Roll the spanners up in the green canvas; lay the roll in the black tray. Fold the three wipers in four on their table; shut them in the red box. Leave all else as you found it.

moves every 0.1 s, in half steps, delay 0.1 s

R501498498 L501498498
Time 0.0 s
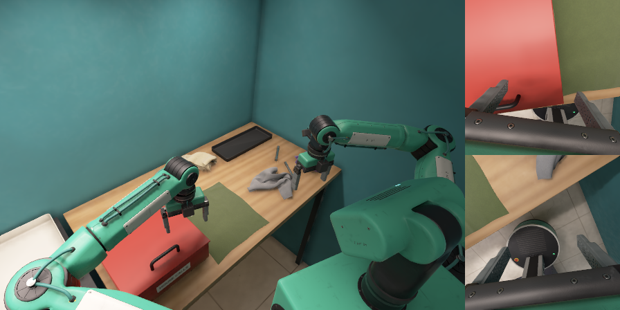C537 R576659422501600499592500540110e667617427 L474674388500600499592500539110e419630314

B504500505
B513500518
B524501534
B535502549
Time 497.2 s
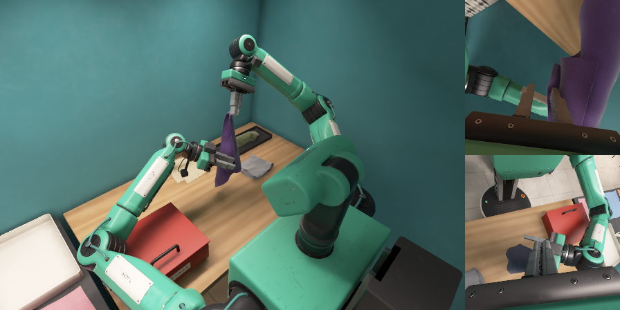C537 R509606445490578438424454454003e589618479 L512652438592539506494500600027e423662356

hold
hold
hold
hold
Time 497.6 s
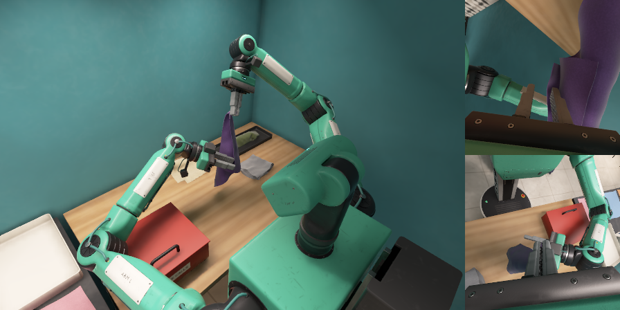C537 R509606445490578438424454454003e589618479 L512652438592539506493500600027e423662356

hold
hold
hold
hold
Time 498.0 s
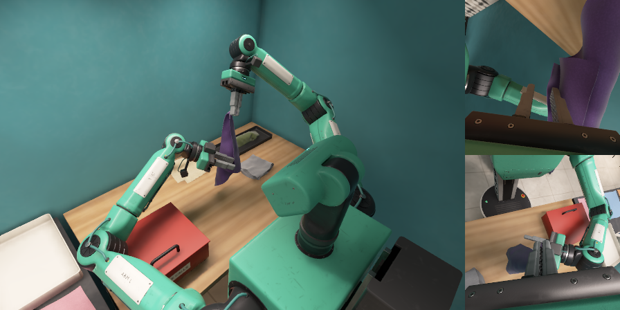C537 R509606445490578438424454454003e589618479 L511652438592539506493500600027e423662356

L501496498500496500500
L501496498500490500500
L501496498502482501500
L503494499502478501500
L503494499500476500500
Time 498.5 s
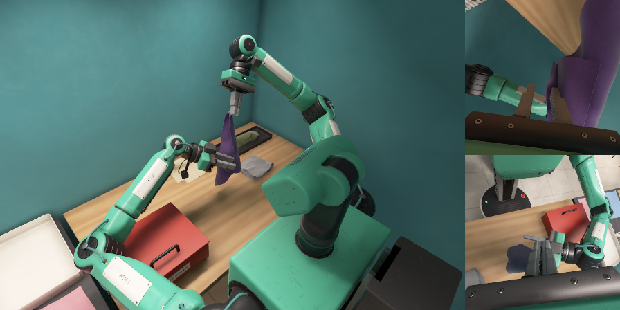C537 R509606445490578438424454454003e589618479 L512652439591539515484500599027e420661352

L504496497501474498500
L503498499501474498500
L504498500500476500500
L506500501500476500500
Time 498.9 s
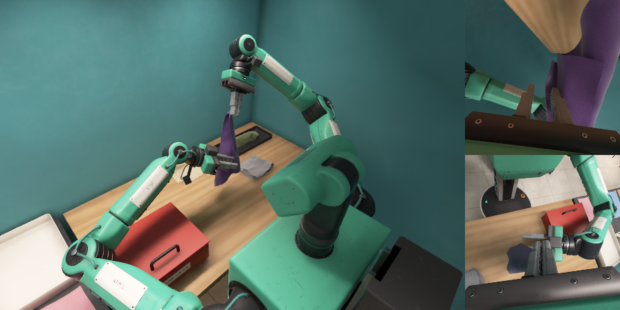C537 R509606445490578438424454454003e589618479 L513651439587539532466500594027e417659347

L510502503500476500500
L512502503500478500500e488466488
L512502503500480500500e491466491
L507502504500484500500
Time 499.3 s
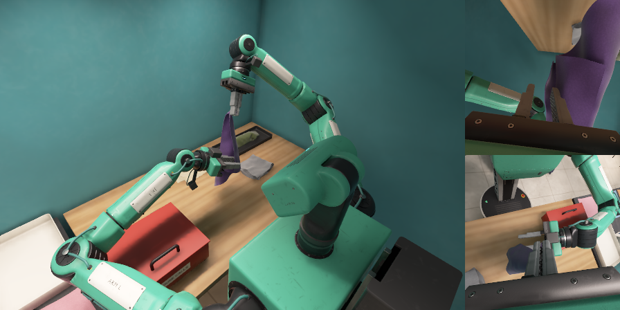C537 R509606445490578438424454454003e589618479 L515652440580539546450500587027e414652344

L506502501502490501500
hold
hold
hold
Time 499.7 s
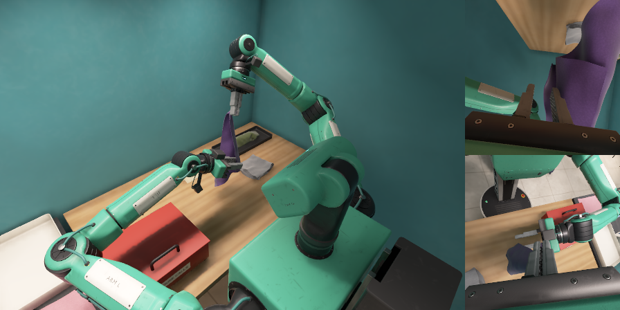C537 R509606445490578438424454454003e589618479 L516653441577539551445499583027e414649344

L501498498
hold
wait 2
L499500497500500500495
hold
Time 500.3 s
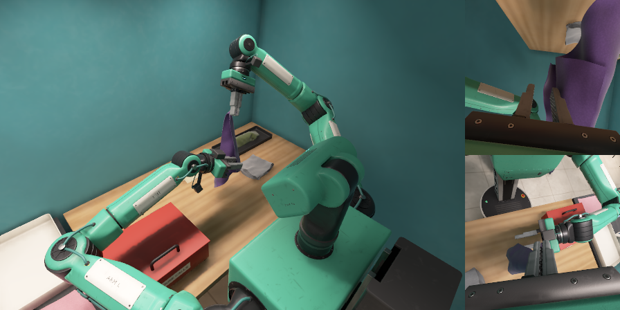C537 R509606445490578438424454454003e589618479 L516653441577539551445500583027e414650344

L498502499500500500494
L500502500500500500494
L501502498
L501502498500500500496
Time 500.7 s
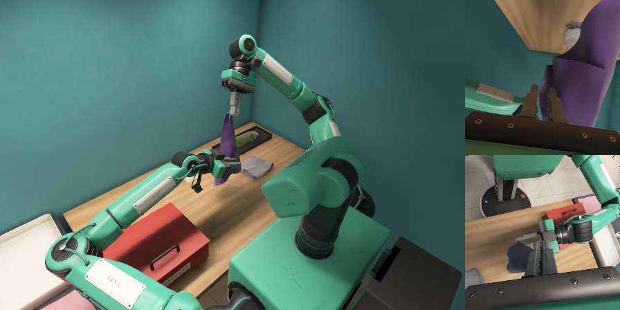C537 R509606445490578438424454454003e589618479 L516654442577539551445500583016e414650344

L499504497
L502508496
L502514496
L504520495
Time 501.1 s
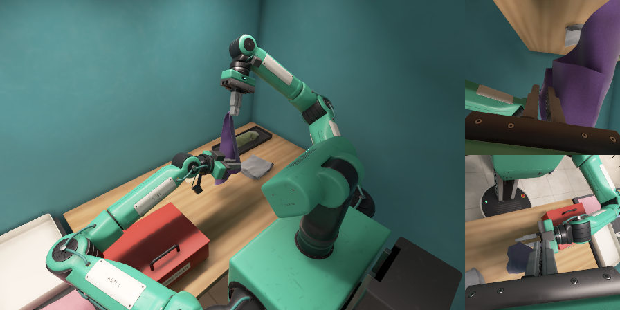C537 R509606445490578438424454454003e589618479 L516656442577539551445500583012e414651344

L504522495
L502522496
L502518496
L502516496
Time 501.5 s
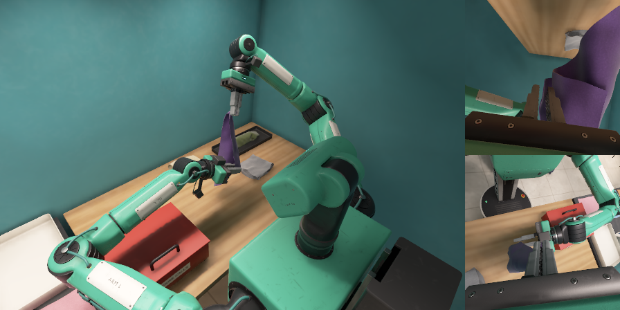C537 R509606445490578438424454454003e589618479 L516661441577539551445500583012e414654344

L504512497
L502508496
hold
hold
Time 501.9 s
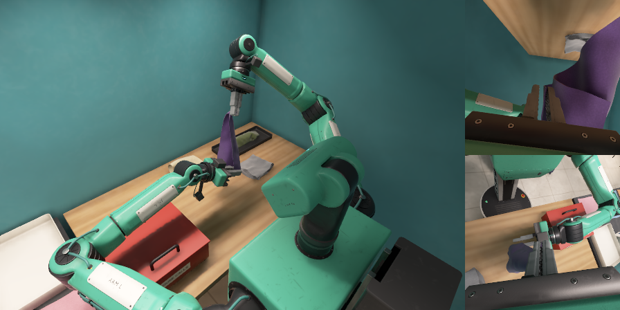C537 R509606445490578438424454454003e589618479 L517663441577539551445500583012e414655343

hold
hold
hold
hold
L501500498500500500496
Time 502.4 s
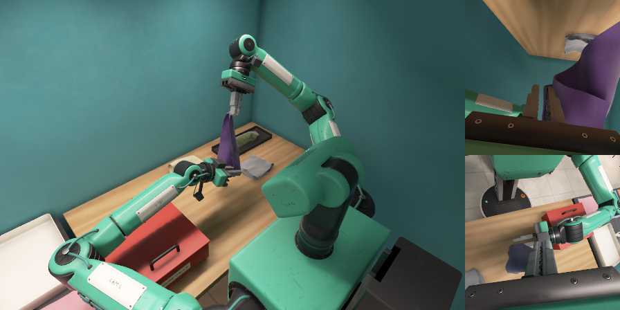C537 R509606445490578438424454454003e589618479 L516663441577539551445500583012e414655343

L502500501
L502500501500500500497
hold
L501498498
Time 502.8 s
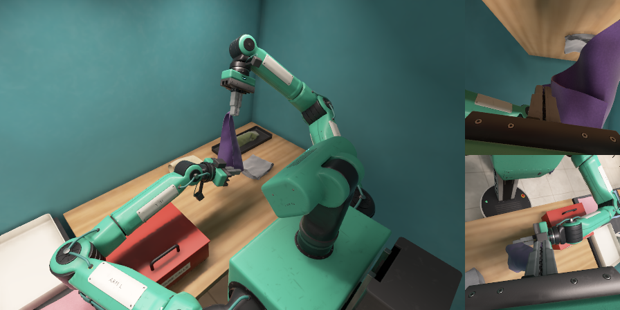C537 R509606445490578438424454454003e589618479 L517663442577539551445500584002e414655344

hold
hold
hold
L499498497
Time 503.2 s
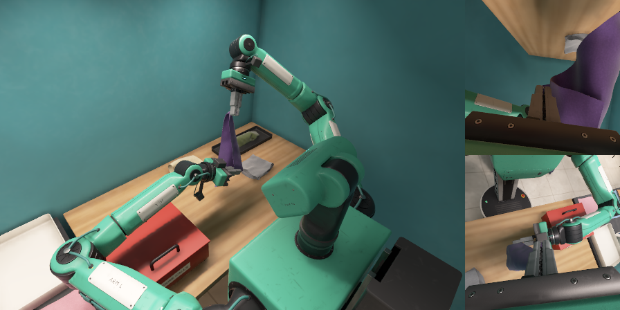C537 R509606445490578438424454454003e589618479 L517663442577539551445500583002e414655344

hold
hold
hold
hold
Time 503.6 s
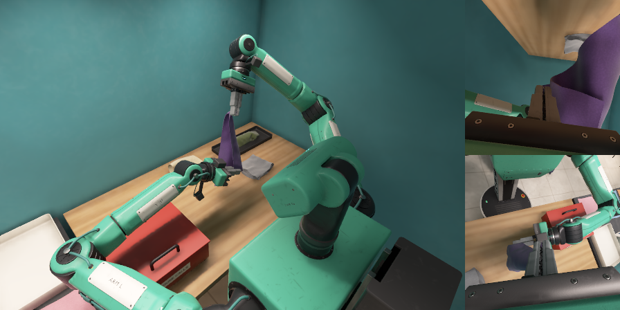C537 R509606445490578438424454454003e589618479 L517663442577539551445500583002e414656344

hold
hold
hold
hold
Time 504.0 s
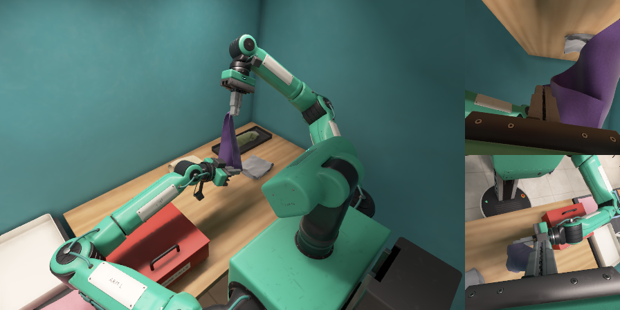C537 R509606445490578438424454454003e589618479 L517663442577539551445500583002e414656344

R499498497500502500500
R499498497502510496500 L500498496499498502500
R501500498501520494500e516490499 L498498495498498504500
R503500499502526492500 L495498491497498505500
R504500502502526492500 L495496487497498505500
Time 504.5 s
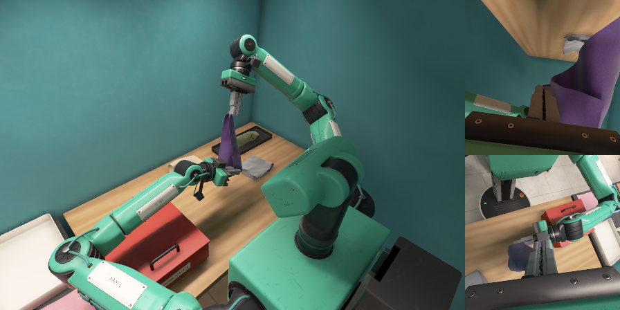C537 R509606445486579440419456462003e592616479 L516663442576541551444500583002e414653344

R504500502502526492500 L493494483497500505500
R505500504501526494500 L489494481496500505500
R506502505501526494500 L487494480496498505500
R507502504502526492500 L487494480497498505500
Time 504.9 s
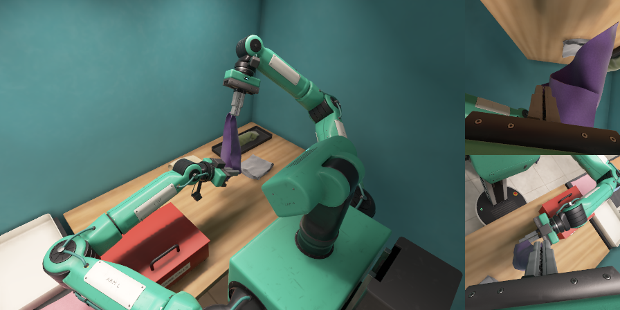C537 R510607446479580444410461478003e597616479 L514663439574545550443500582002e412649341

R507502504502526492500 L487492480497500505500
R506502505502526492500e520492496 L486492478496500505500
R505502507502526492500e522490495 L486492480496498505500
R508502506502524492500 L486490480497498505500
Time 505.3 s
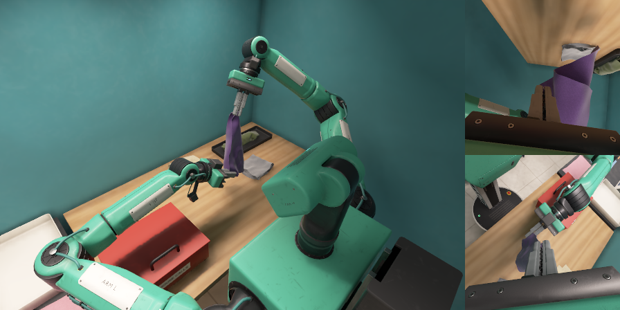C537 R511607448474582448406467494003e601615478 L511662435572549550443500582002e411647338

R509502504502524492500 L487490480497500505500
R506502505501526494500 L486492482497498505500
R506502505499528493500 L484490483496498509500
R506502505497528492500 L483488485494496513500
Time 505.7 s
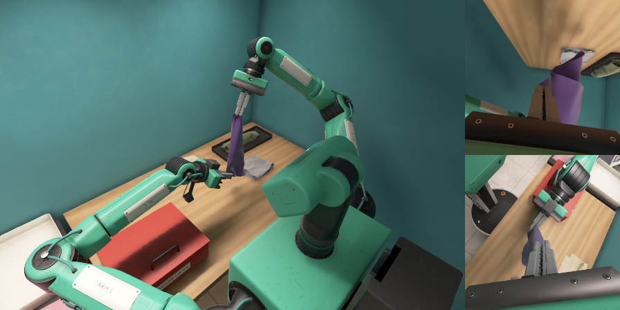C537 R513609450469584455405472514003e607614477 L508660431568553550442499581002e409642334

R508502506495528491500 L481488484495496515500
R508502506496528494500 L481486484495496515500
R506502505496528494500e521494494 L481484484495496515500
R507502508497528492500 L481482484493496514500
